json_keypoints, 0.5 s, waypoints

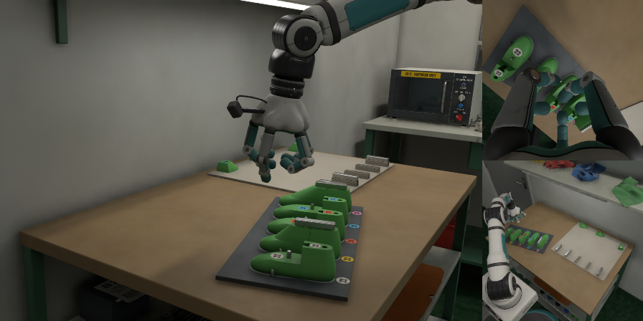R 564 534 149, 13 3 -99, 14 -99 -1, 34, tips 0 -20 144, 1 0 122, 16 22 109, -16 22 108, -26 -9 108. Base. Camera 135 1314 385, 52 -82 -23, -84 -54 3
{"arm": {"points": [547.7, 529.7, 267.7, 560.0, 560.2, 149.2, 567.3, 507.1, 148.4], "thumb": [0.0, -20.2, 143.5], "index": [1.2, -0.2, 121.5], "middle": [16.0, 22.0, 108.6], "ring": [-16.0, 21.7, 108.4], "little": [-25.8, -8.6, 108.5]}, "base": [0.0, 0.0, 0.000]}

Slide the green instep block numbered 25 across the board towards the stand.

{"arm": {"points": [627.7, 424.2, 269.0, 663.3, 456.9, 155.9, 655.9, 403.9, 151.0], "thumb": [0.0, -20.0, 143.4], "index": [2.5, -0.7, 125.0], "middle": [15.7, 21.9, 109.0], "ring": [-16.1, 21.7, 108.5], "little": [-25.8, -8.5, 109.2]}, "base": [-0.1, -0.1, 0.000]}
